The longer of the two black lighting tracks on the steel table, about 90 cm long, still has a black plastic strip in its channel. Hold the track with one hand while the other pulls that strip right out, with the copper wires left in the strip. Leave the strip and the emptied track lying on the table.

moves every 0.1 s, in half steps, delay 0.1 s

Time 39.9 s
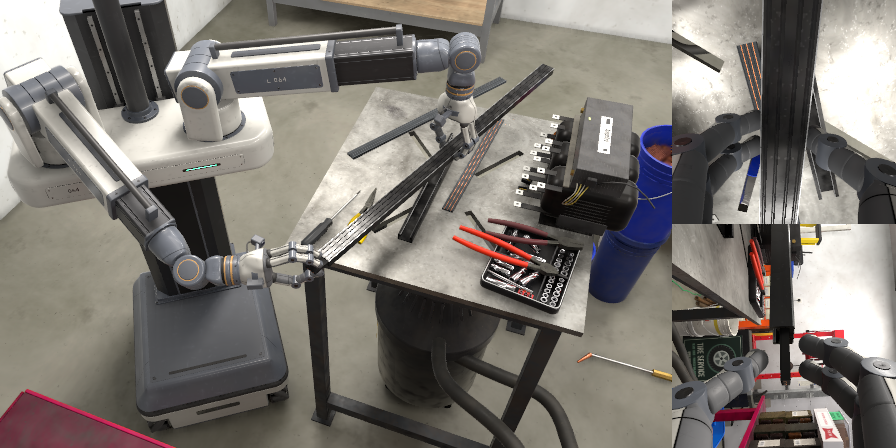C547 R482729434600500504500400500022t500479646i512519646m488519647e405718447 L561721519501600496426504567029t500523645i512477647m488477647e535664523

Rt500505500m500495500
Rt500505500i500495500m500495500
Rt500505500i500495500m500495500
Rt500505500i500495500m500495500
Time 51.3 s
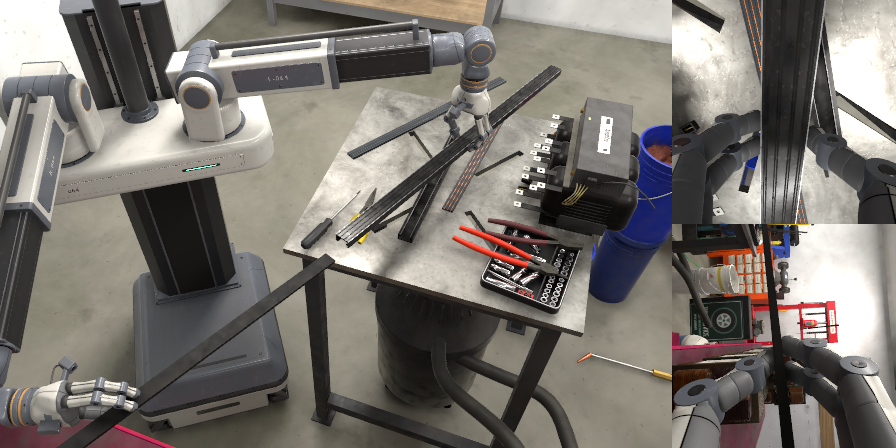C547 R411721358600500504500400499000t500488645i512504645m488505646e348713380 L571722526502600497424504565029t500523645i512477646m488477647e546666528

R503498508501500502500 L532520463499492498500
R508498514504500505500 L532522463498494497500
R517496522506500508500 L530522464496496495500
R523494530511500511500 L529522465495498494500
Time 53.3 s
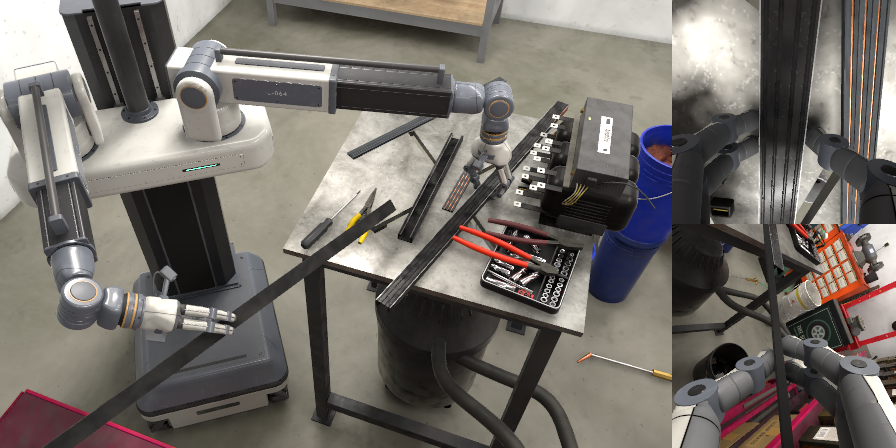C547 R448722399586549515550429450000t500488645i512505645m488505646e386687413 L585746512507600494421509561034t500525644i512473647m488473647e556685517

R560496567527500525500 L497482502t500509502m500497500
R560498567526500528500 L494462502t500509502
R559496566525500526500 L490432500t500503501
R555496564526500523500 L483412498t500495500i500505500m500505500
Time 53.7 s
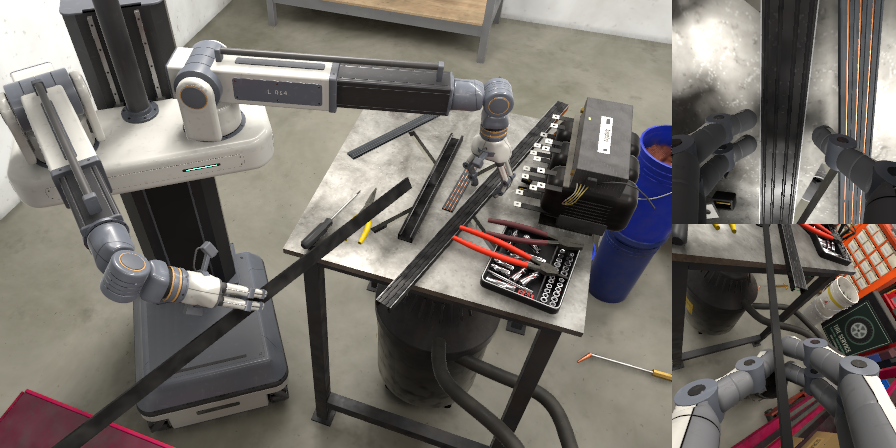C547 R459722411577559524559447439000t500488645i512504645m488505646e398684417 L585743512507600494421509561045t500533646i512470647m488470647e555683518

R550496558523500520500 L469412486500502503500m500506500
R545496551519500518500 L453426476496502505500t500493500i500505500m500506500
R537498542515500516500 L433442459495504509500t500494500i500505500m500505500
R530496535513500513500 L416456447491506512500t500494498i500505499m500505498
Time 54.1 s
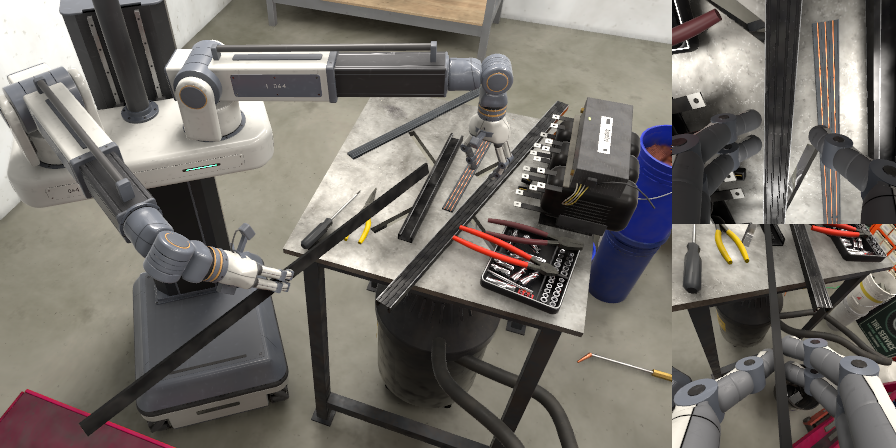C547 R471722424566567534566469432000t500488645i512504645m488505646e415680423 L577726508505600493421508561034t500527646i512475647m488476647e548667515

R527496532513500513500 L404464438490506513500t500497500i500502500m500502500
R527496532513500513500 L401468438490506513500t500499500
R531496537517500515500 L401468438490506513500
R533496540518500517500 L403470436490506513500
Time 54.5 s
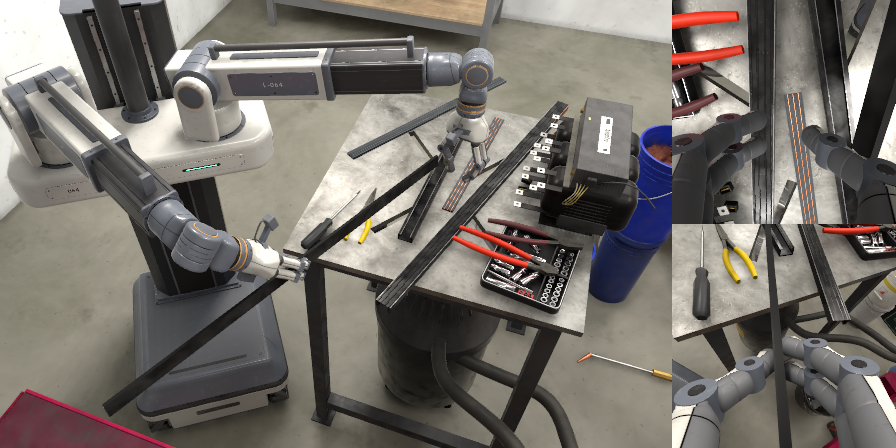C547 R477722431560569540569482430000t500488645i512505645m488505646e424679424 L558719496496599486424506564028t500523646i512478647m488478647e535663508

R534496537517500515500 L403468436493506513500
R529498534513500513500 L401470435493506513500
R520498525510500510500 L401468435490506513500
R513496517508500507500 L401468438490506513500
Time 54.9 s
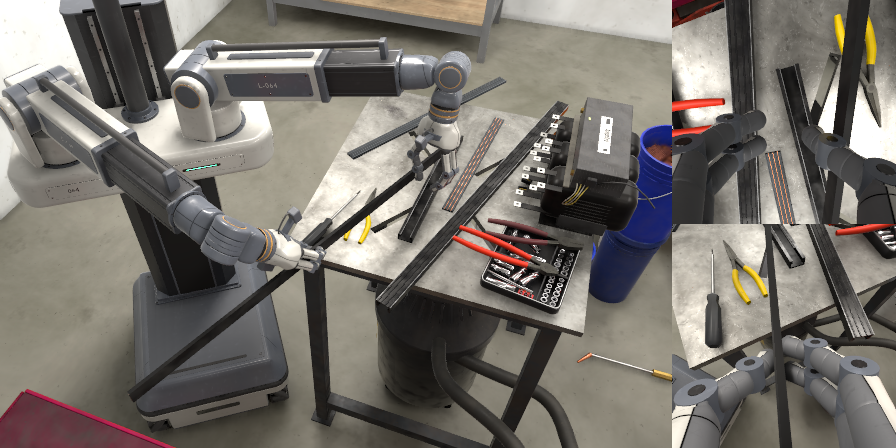C547 R483723438552571548570497428000t500488645i512505645m488505646e433678426 L539714482487597481426503567028t500523646i512478647m488478647e521659500

R506496508 L402470439490506513500
L403470436490506513500
R497496502 L403474436491506515500
L407482438491504515500
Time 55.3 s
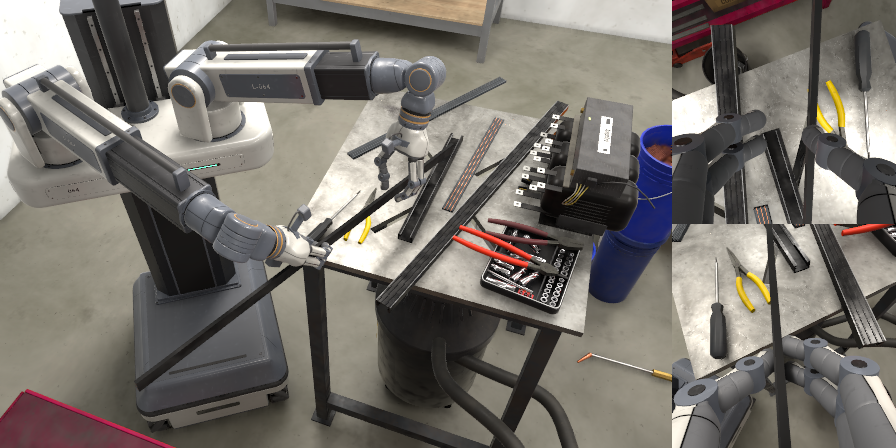C547 R485723440551571549570500428000t500488645i512505645m488505646e435678426 L519708469478594476429502570028t500523646i512478647m488478647e509657492

L410498443493504511500
L418516447
L429532454
L441542463
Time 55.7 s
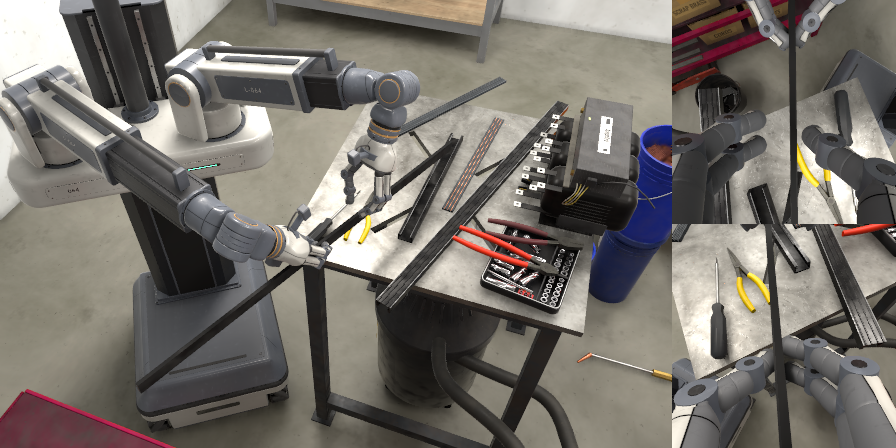C547 R485723440551571549570500428000t500488645i512505645m488505646e435678426 L504709458472592473430500572028t500523646i512478647m488478647e499658487

L458544475
L474542482
L484538489
L489534493
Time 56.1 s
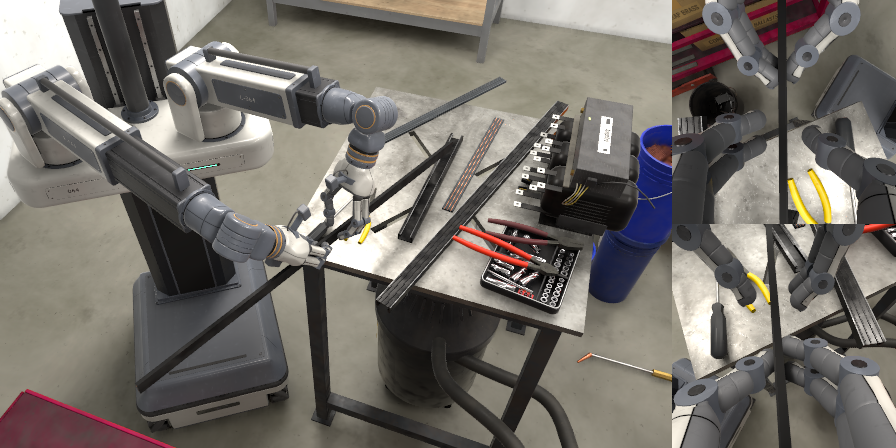C547 R485723440551571549570500428000t500488645i512505645m488505646e435678426 L494719452472592473430500572028t500523646i512478647m488478647e491668482

L493520498
hold
hold
Lt500495500i500505500m500505500
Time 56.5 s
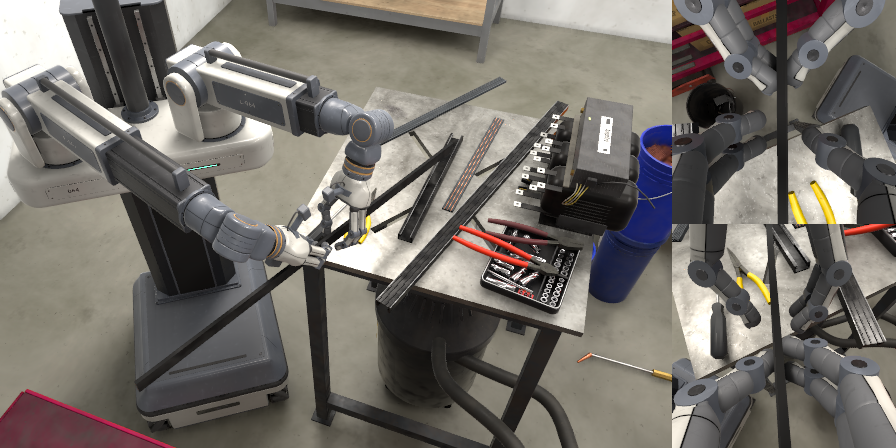C547 R485723440551571549570500428000t500488645i512505645m488505646e435678426 L494723451472592473430500572028t500523646i512478647m488478647e490670482

Lm500506500
Lt500495500i500505500m500506500
Lt500495500i500505500m500506500
Lt500495500i500505500m500506500
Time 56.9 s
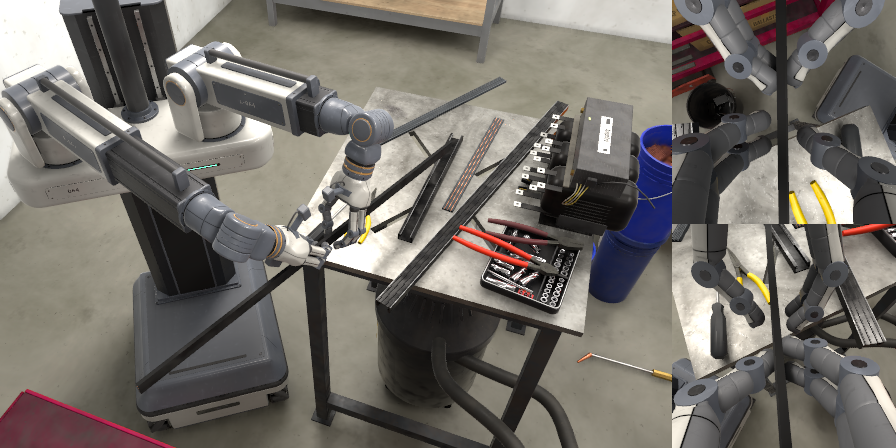C547 R485723440551571549570500428000t500488645i512505645m488505646e435678426 L494723451472592473430500572017t500518646i512483647m488484647e490670482

Lt500495500i500505500m500506500
Lt500495500i500506500m500507500
Lt500495500i500506500m500507500
Lt500495500i500506500m500506499
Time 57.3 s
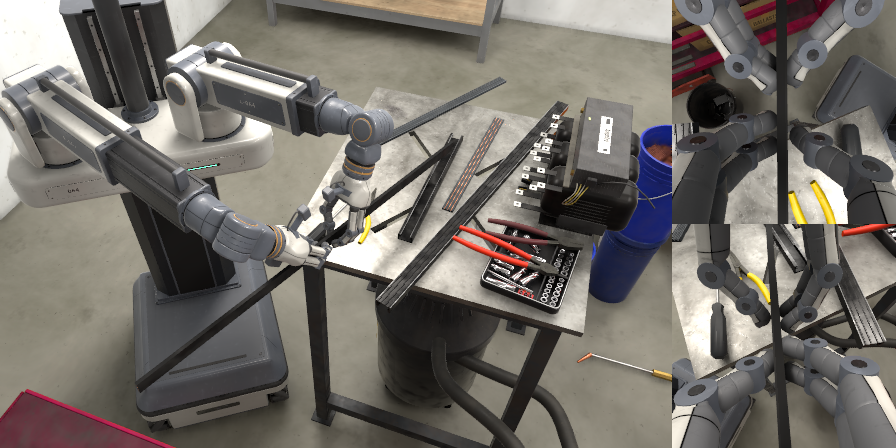C547 R485723440551571549570500428000t500488645i512505645m488505646e435678426 L494723451472592473430500572007t500512646i512488647m488490647e490670482

Lt500495497i500504498m500505497
Lt500486493i500511495m500512494
Lt500477487i500517491m500518490
Lt500476486i500519490m500520489
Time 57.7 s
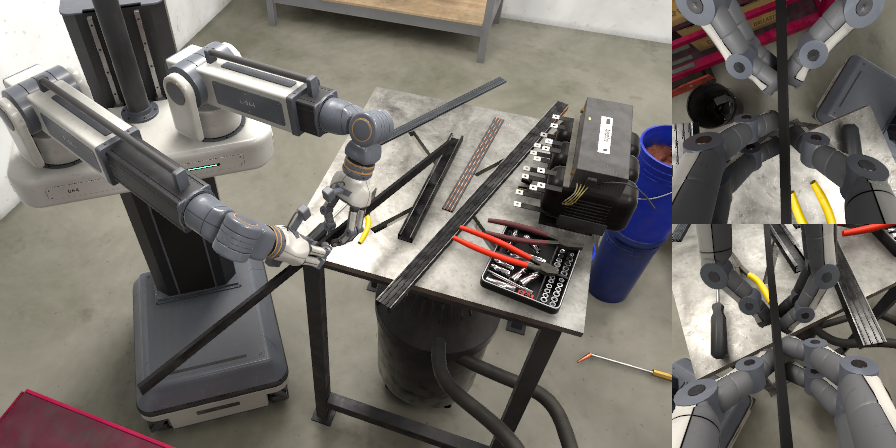C547 R485723440551571549570500428000t500488645i512504645m488505646e435678426 L494723451472592473430500572002t500510645i512490647m488492647e490670482

Lt500477487i500520490m500521489
hold
Lt500479488
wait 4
Rt500511495i500491496m500491496
Rt500499500i500499500m500499500
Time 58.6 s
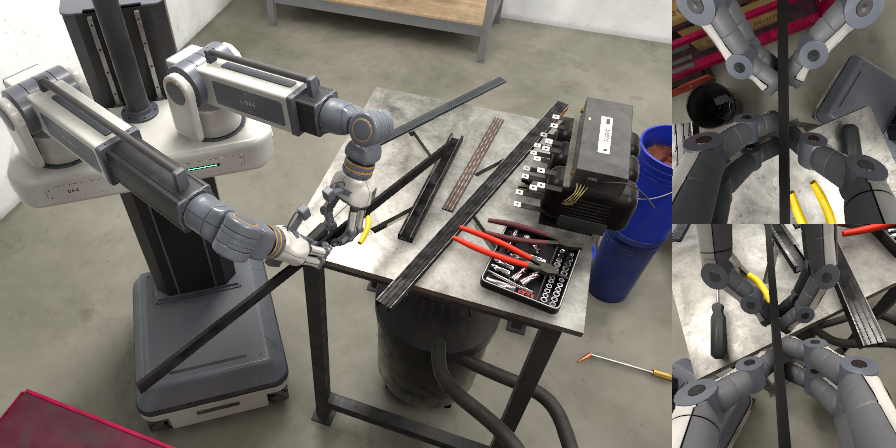C547 R485723440551571549570500428000t500488645i512504645m488505646e435678426 L494723451472592473430500572000t500508644i512490647m488492647e490670482

Rt500499500i500501500m500501500
Rt500498500i500503500m500503500
Rt500498500i500504500m500504500
Rt500493500i500511500m500511500
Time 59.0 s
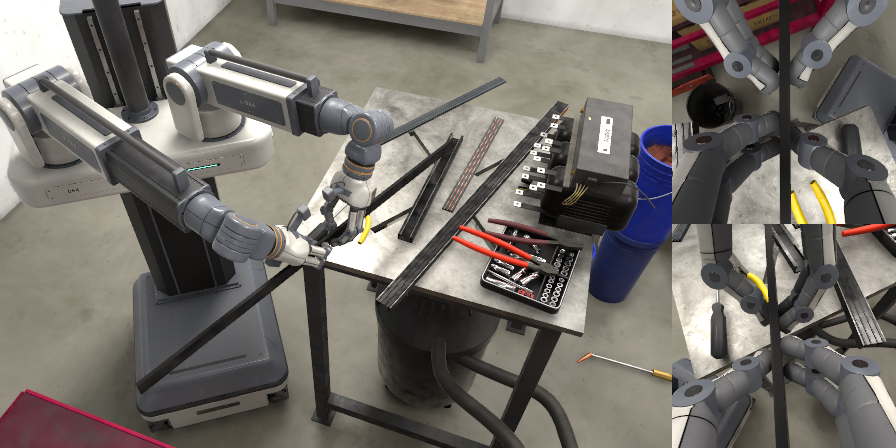C547 R485723440551570549570500428005t500485645i512506645m488507646e435678426 L494723451472592473430500572000t500508644i512491647m488492647e490670482

Rt500487500i500515501m500514501
Rt500491500m500512500
Rt500498500i500508501
hold
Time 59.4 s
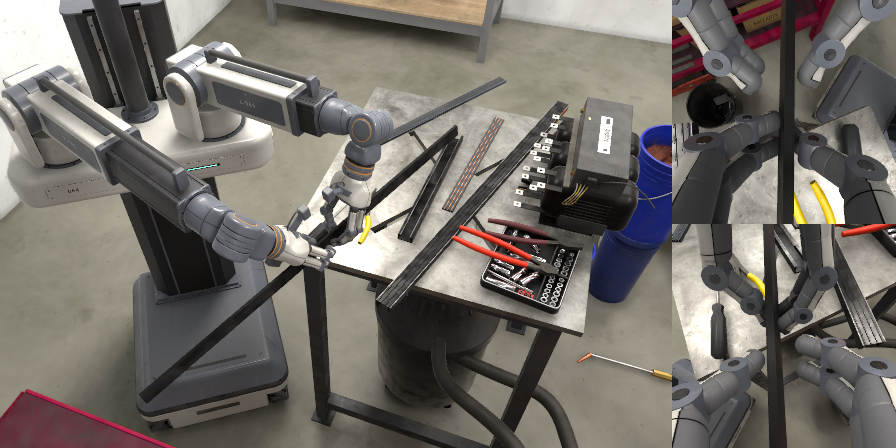C547 R485722440551570550570500428029t500474645i512520646m488520646e435678426 L494723451472592473430500572000t500508644i512492646m488495646e490670482

Rm500502500
Ri500501500 Lt500482490i500521489m500513493
R493490498 Lt500485492i500520489m500506497
R487476490 Lt500488494i500519490m500507496
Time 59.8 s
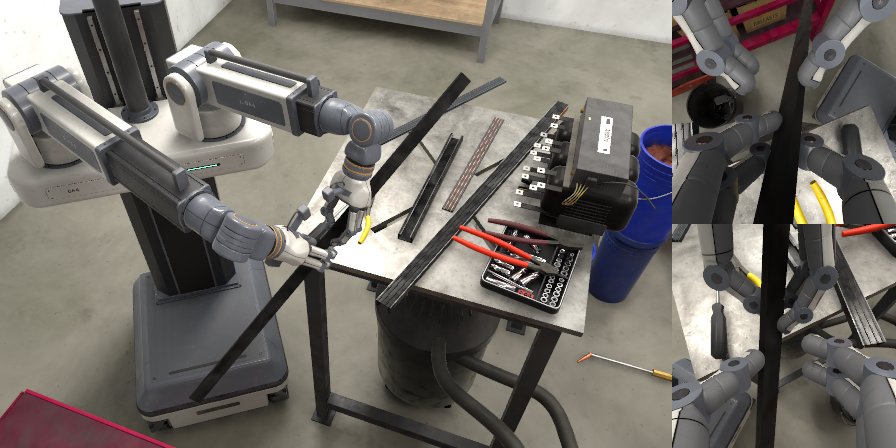C547 R485722440551570550570500428029t500476645i512522647m488523646e435678426 L494723451472592473430500572000t500504642i512491646m488503642e490670482

R476460478 Lt500490495i500518491m500507497
R463448465500502500500 Lt500489494i500518490m500508495
R448446452500506500500 Lt500492496i500516492m500505497
R434452437500514500500
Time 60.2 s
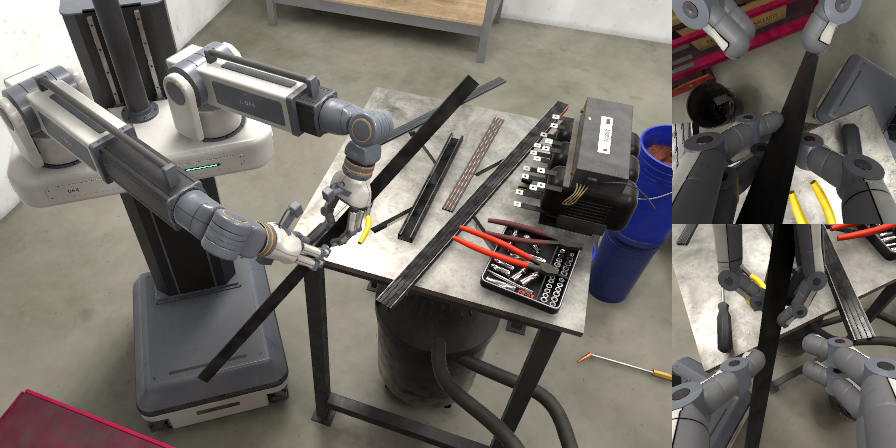C547 R481716436551570549569500428029t500476645i512523647m488523646e431673423 L494723451472592473430500572000t500504643i512492646m488503643e490670482

R428462430500518500500
R426468428500518500500 Lm500505498
R437474438500516500500
R452480454500512500500
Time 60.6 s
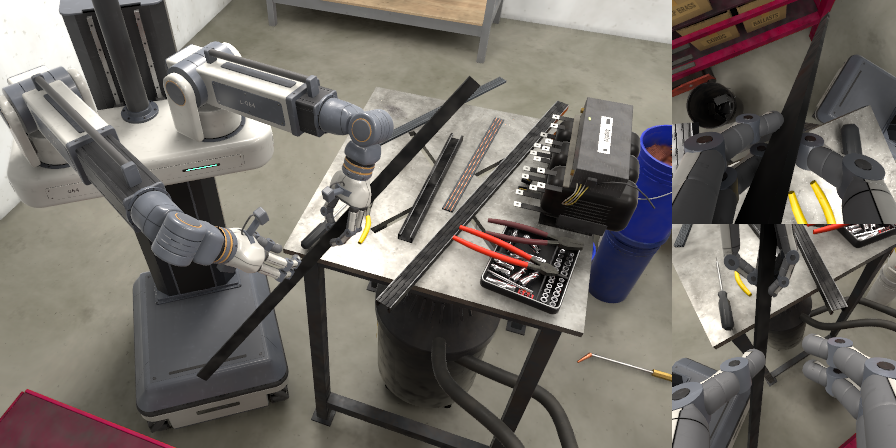C547 R466707420557570543560500420029t500476645i512523647m488523646e414665413 L494723451472592473430500572000t500505643i512492646m488502643e490670482

R472486474
R487492490498502501500
hold
hold
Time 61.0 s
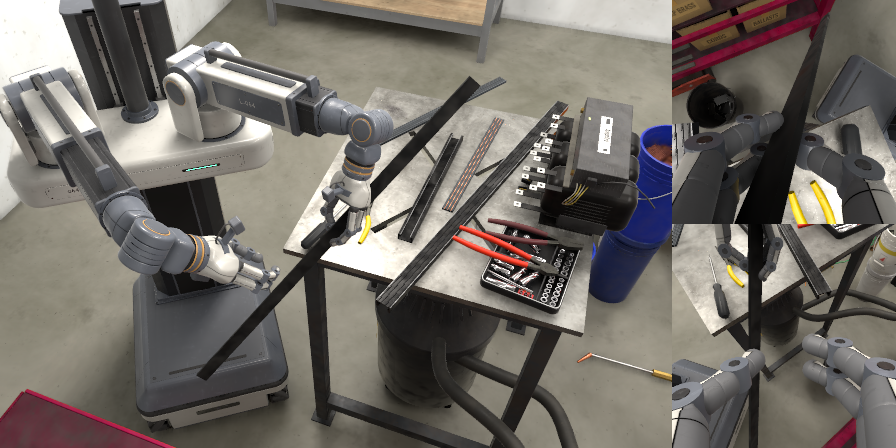C547 R461705415558571540557500418029t500476645i512523647m488523646e410664411 L494723451472592473430500572000t500505643i512492646m488502643e490670482

hold
R501504512501504494500t500502500i500498500m500498500 Lt500492497i500517491m500506497
R506510521500506487500t500504499i500497499
R509520534498510478500t500502500i500498500
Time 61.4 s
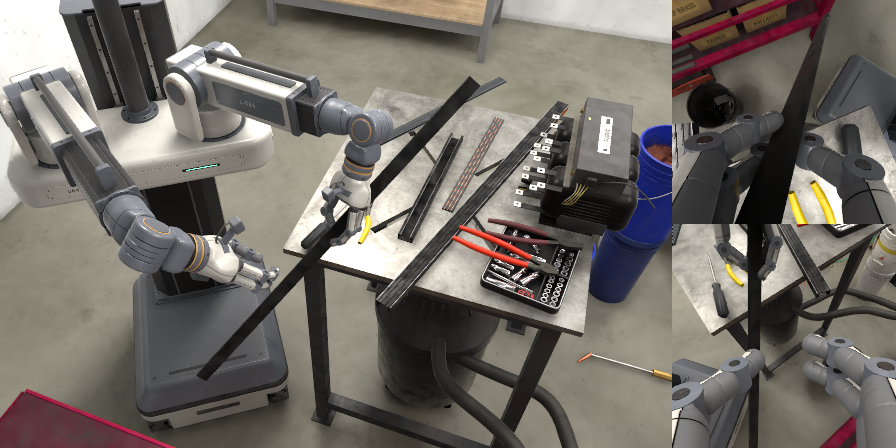C547 R461706416560569539555499417028t500477645i512522646m488522646e409666413 L494723451472592473430500572000t500505643i512492646m488503643e490670482

R512526544496514472500t500504499i500497499m500498499
R512530551497516467500t500499500i500501500m500501500
R515530552497518467500i500500501m500500501 Lm500507496
R515532552497518467500i500501501m500500501
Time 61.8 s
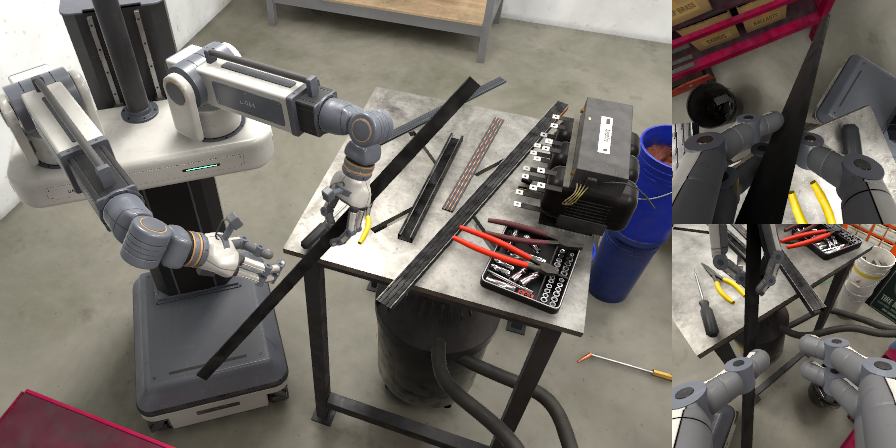C547 R464711423574559533548489413023t500480645i512520646m488520646e404675423 L494723451472592473430500572000t500505643i512492646m488503643e490670482

R515532552497518467500
R515532552499516466500t500500501
R515532552499516466500
R515532552497516464500
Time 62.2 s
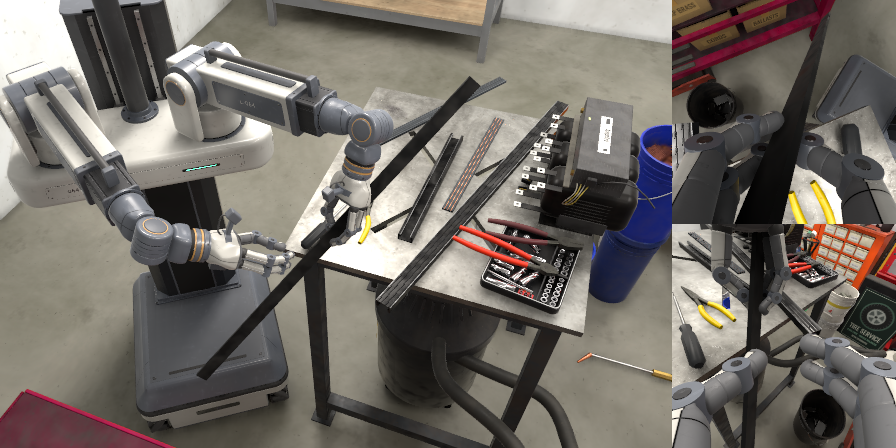C547 R468718435590538521531477408025t500478645i512521647m488521647e397693443 L494723451472592473430500572000t500505643i512492646m488503643e490670482

R516532551497518467500
R517528545497516470500
R517524535498514474500
R520520522498508484500
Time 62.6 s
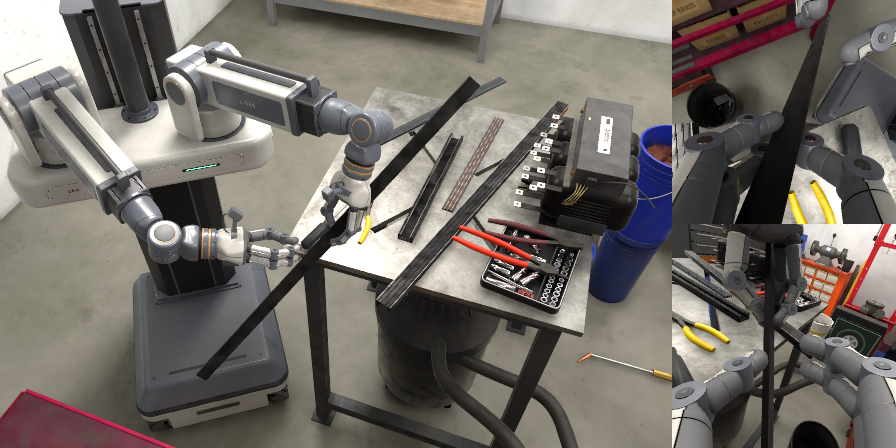C547 R472724444598517509514470406025t500478646i512521647m488521647e395707456 L494723451472592473430500572000t500505643i512492646m488503643e490670482

R525516513499504493500 Lt500492497i500517491m500508495
R532512505
R535512503
R533510500
